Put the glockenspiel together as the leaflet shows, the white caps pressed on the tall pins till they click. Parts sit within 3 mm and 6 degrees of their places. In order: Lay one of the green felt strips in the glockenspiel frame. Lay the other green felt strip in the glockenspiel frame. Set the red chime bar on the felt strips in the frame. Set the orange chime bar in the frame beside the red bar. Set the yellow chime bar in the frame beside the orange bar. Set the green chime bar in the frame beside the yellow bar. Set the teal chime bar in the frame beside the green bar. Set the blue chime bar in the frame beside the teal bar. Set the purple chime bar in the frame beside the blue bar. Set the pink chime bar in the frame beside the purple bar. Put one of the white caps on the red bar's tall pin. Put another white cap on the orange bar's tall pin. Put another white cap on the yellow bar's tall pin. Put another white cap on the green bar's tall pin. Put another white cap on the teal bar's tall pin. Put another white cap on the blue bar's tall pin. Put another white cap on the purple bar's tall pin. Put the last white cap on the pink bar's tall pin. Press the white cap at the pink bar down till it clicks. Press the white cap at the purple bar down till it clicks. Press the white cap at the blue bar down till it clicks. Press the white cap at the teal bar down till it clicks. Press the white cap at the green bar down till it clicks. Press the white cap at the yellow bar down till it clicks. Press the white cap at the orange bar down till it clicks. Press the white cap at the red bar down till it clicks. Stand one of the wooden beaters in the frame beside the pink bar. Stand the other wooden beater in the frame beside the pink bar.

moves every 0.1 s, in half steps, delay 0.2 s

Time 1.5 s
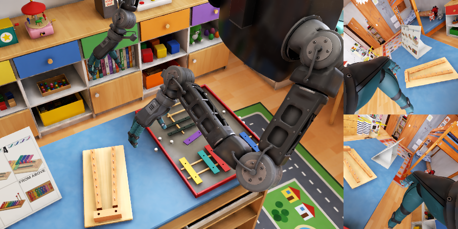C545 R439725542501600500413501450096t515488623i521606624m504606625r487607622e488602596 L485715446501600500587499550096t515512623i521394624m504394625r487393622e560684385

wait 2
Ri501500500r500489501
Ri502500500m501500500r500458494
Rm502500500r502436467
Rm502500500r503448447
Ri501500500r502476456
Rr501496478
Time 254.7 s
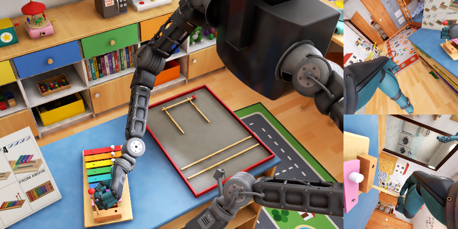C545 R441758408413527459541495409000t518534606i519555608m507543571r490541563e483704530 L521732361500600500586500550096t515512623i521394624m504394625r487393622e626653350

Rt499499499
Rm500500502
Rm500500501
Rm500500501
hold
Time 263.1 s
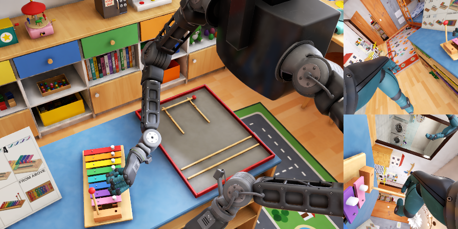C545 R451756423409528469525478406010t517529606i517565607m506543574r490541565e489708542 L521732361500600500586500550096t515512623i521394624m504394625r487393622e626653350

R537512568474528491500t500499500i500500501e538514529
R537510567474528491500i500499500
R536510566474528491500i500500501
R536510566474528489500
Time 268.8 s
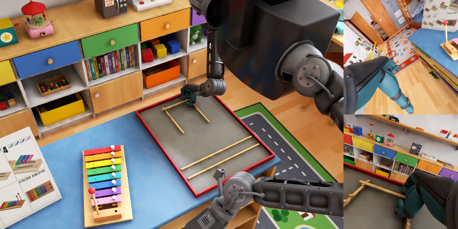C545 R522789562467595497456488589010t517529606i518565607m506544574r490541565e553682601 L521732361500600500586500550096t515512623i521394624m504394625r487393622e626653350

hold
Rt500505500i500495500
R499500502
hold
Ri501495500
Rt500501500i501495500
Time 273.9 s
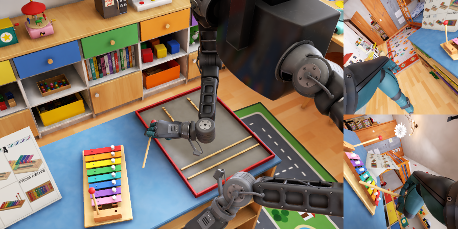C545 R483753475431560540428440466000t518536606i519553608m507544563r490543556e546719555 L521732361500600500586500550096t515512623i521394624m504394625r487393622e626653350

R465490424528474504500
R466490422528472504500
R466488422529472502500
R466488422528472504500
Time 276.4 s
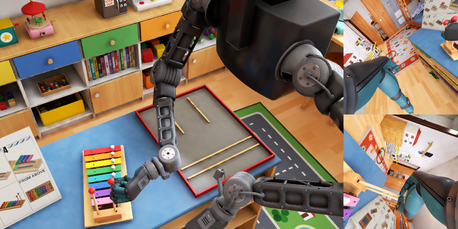C545 R455749412405529511486494401000t518536606i519553608m507544563r490543556e498712518 L521732361500600500586500550096t515512623i521394624m504394625r487393622e626653350

R500506500
R500506500
R500504500
R500504500
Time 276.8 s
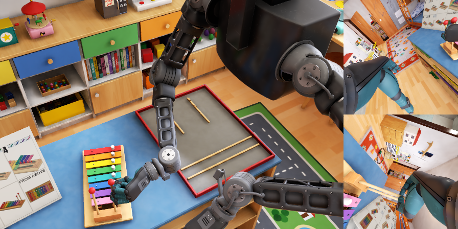C545 R455750412405529511486494401000t518536606i519553608m507544563r490543556e498712518 L521732361500600500586500550096t515512623i521394624m504394625r487393622e626653350

R500506500
hold
hold
hold
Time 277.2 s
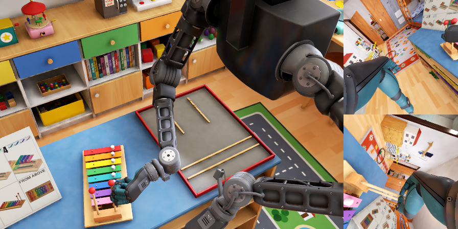C545 R455751412405529511486494401000t518536606i519553608m507544563r490543556e498712518 L521732361500600500586500550096t515512623i521394624m504394625r487393622e626653350

R500500500
R500502500
R500504500
R498508499
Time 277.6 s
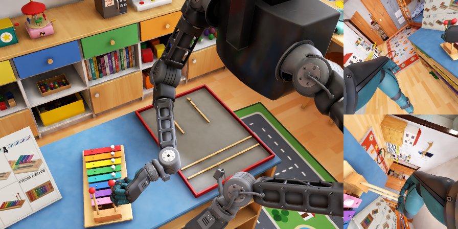C545 R455751412405529511486494401000t518536606i519553608m507544563r490543556e498712518 L521732361500600500586500550096t515512623i521394624m504394625r487393622e626653350

R498510499
R498510499498500501500
R499510502
R501512502498500501500
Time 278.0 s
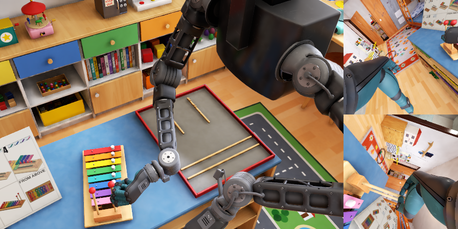C545 R455753412405529511486494401000t517536606i519553608m507544563r490543556e499712517 L521732361500600500586500550096t515512623i521394624m504394625r487393622e626653350

R503512503497500503500
R501512502
R501512502498500501500
R501510502
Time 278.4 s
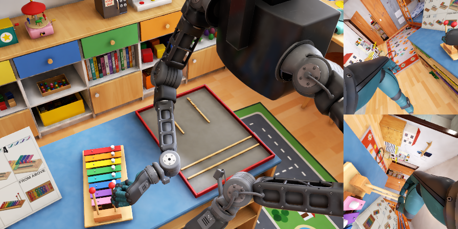C545 R455755413405528511486491401000t517536606i519553608m507544563r490543556e500713517 L521732361500600500586500550096t515512623i521394624m504394625r487393622e626653350

R501508502
R500506500
hold
R500504500
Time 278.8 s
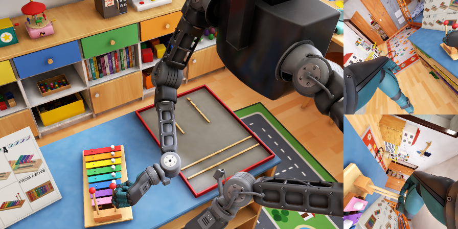C545 R455757413404528511486490401000t517536605i519553608m507544563r490543556e500713517 L521732361500600500586500550096t515512623i521394624m504394625r487393622e626653350

R499500502
hold
R500500500
hold
hold
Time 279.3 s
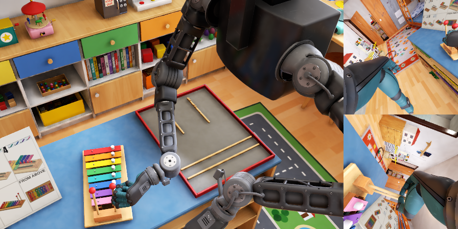C545 R455757413405528511486491401000t517536605i519553608m507544563r490543556e500713517 L521732361500600500586500550096t515512623i521394624m504394625r487393622e626653350

hold
R499502498t502503499i501496498m500501499r500501500
R497502495t502502499i501497498m500501500
R497502495t501501500i500498499m500500501r500500501
R499504498m500499503r500499502
R499504498t501501500i500499499m500499504r500498503
Rm500499504r500499504
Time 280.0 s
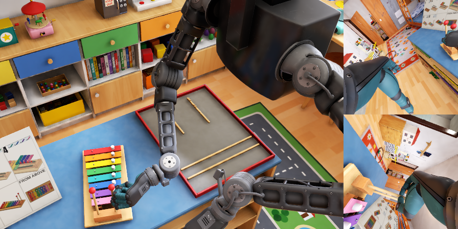C545 R454757412405528511486490401000t518535606i519553608m507545564r490543556e500713516 L521732361500600500586500550096t515512623i521394624m504394625r487393622e626653350

Rm500500504r500499504
Rt500501500i500499500
Rm500500503r500499502
Rt499500500
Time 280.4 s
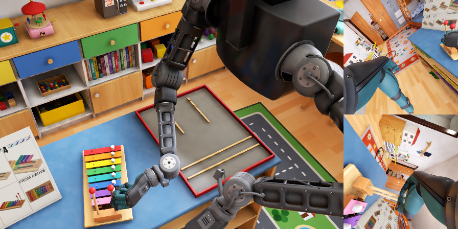C545 R454757412405528511486491401000t518535606i519554608m507544568r490541561e500713515 L521732361500600500586500550096t515512623i521394624m504394625r487393622e626653350

Rr500500502
Rm500500501
Rt500501500r500500501
hold
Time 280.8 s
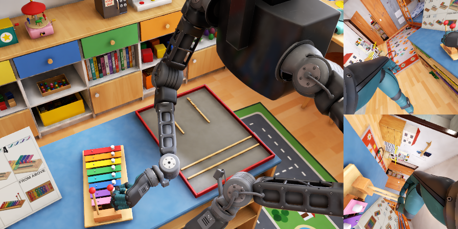C545 R454758412405528511486490401000t517535606i519554608m507543570r490541563e500713515 L521732361500600500586500550096t515512623i521394624m504394625r487393622e626653350

Rm499500501
Rm500500501
Rm500500501
Rt500499500i500501500m500500499
Rt500496500i500503500m500500499
Rt500494500i499506500
Rt500494501i499509500m500500502r500500501
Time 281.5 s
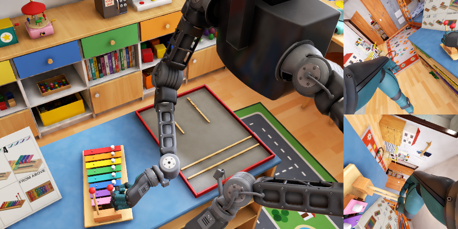C545 R454758412405528511486490401000t517535606i519554608m507543571r490541564e500713515 L521732361500600500586500550096t515512623i521394624m504394625r487393622e626653350

Rt500498500r500500502
hold
Rm500500502
hold
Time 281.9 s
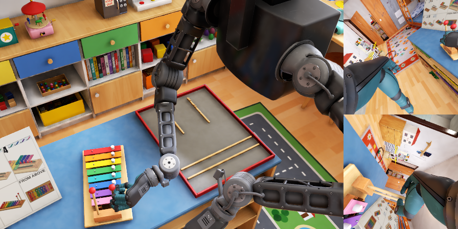C545 R454757412405528511486490401009t517529607i518563608m507543573r490541565e500713515 L521732361500600500586500550096t515512623i521394624m504394625r487393622e626653350

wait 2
R501500502t500496500i499504499
R505500505
R513498504
R523494498i500501500
R533490495
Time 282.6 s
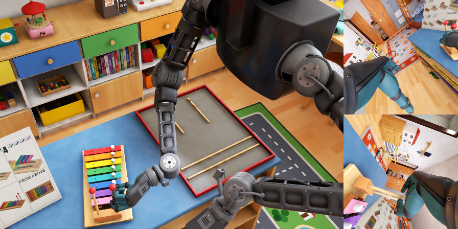C545 R455757412405528511486490401012t517527606i517566607m507543574r490541565e500713516 L521732361500600500586500550096t515512623i521394624m504394625r487393622e626653350

R532490497
R521494500
hold
hold
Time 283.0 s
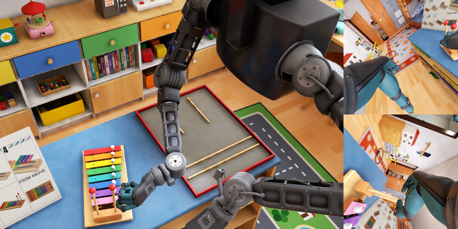C545 R461756412405528510486491401014t518526606i517567607m507543574r490541565e503714516 L521732361500600500586500550096t515512623i521394624m504394625r487393622e626653350

hold
R526490497t499494500i499506500
R552478494t499493501i499507500
R575464490t499494500
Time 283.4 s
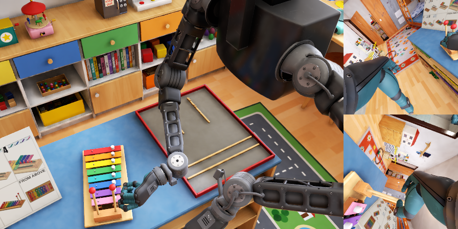C545 R461755412405528511486491401014t518526606i517567607m507543574r490541565e503714516 L521732361500600500586500550096t515512623i521394624m504394625r487393622e626653350

R579454491
R582444490e523506492
R579444493
R564452493
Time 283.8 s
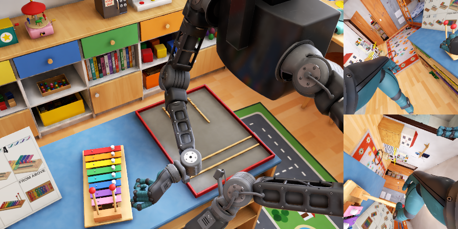C545 R476747410405528510486490401024t516519606i516574607m507543574r490541565e509716516 L521732361500600500586500550096t515512623i521394624m504394625r487393622e626653350

R545466494
R523482498
hold
hold
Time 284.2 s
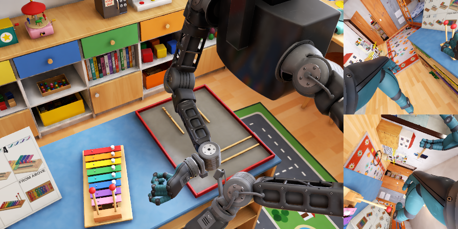C545 R488738409405528510486490401024t516519606i516574607m507543574r490541565e513717514 L521732361500600500586500550096t515512623i521394624m504394625r487393622e626653350

hold
hold
hold
hold
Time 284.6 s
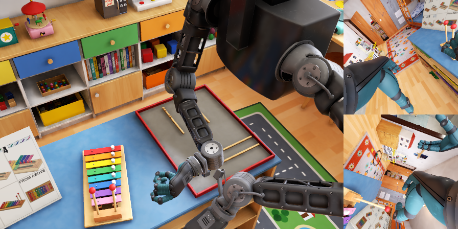C545 R489738409405528511486490401024t516519606i516574607m507543574r490541565e513717514 L521732361500600500586500550096t515512623i521394624m504394625r487393622e626653350

hold
hold
hold
hold
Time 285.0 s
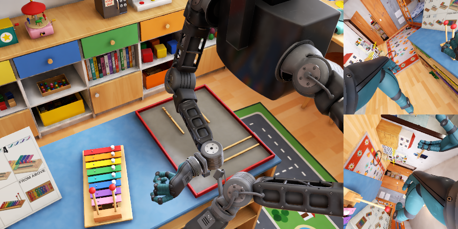C545 R489738409405528511486490401024t516519606i516574607m507543574r490541565e513717514 L521732361500600500586500550096t515512623i521394624m504394625r487393622e626653350

done
